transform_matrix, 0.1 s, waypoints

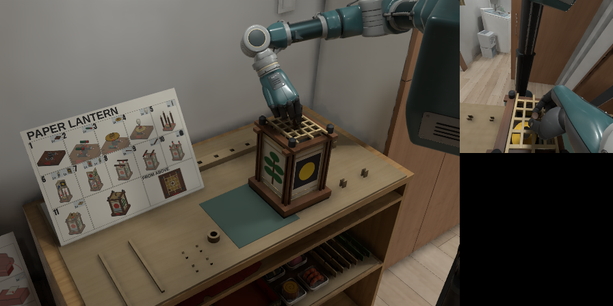R 395 -205 260, -26 -27 -93, -68 73 -1, 3, tips 16 34 124, 16 59 125, 7 45 62, -10 42 56, -22 41 51. Base. Camera 49 780 881, 39 -71 -58, -88 -48 0
matrix: -0.679 -0.685 -0.264 0.395 -0.631 0.729 -0.265 -0.205 0.374 -0.014 -0.927 0.260; gripper: 0.003; thumb: 0.016 0.034 0.124; index: 0.016 0.059 0.125; middle: 0.007 0.045 0.062; ring: -0.010 0.042 0.056; little: -0.022 0.041 0.051
base: 0.000 0.000 0.000

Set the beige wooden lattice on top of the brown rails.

matrix: -0.679 -0.678 -0.281 0.395 -0.621 0.735 -0.273 -0.205 0.392 -0.010 -0.920 0.255; gripper: 0.000; thumb: 0.016 0.046 0.120; index: 0.018 0.048 0.121; middle: 0.007 0.045 0.063; ring: -0.011 0.043 0.056
